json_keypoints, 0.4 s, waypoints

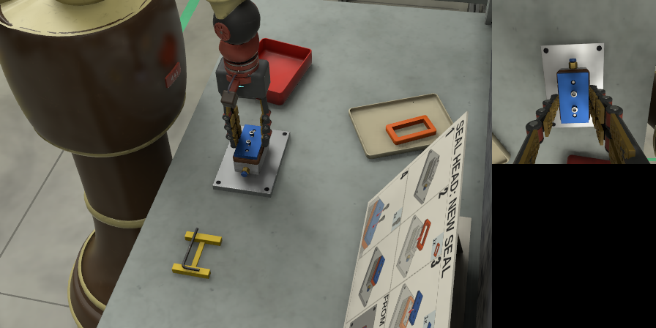R 418 -81 926, 1 1 -100, -98 -18 -1, 48. Camera 929 -1018 1945, -34 61 -72, 91 42 -8
{"arm": {"points": [416.6, -82.1, 1045.8, 450.8, -75.2, 926.1, 384.3, -87.1, 925.6]}}

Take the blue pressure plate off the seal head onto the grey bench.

{"arm": {"points": [416.3, -82.1, 1054.2, 446.1, -76.1, 934.5, 388.7, -86.4, 933.9]}}
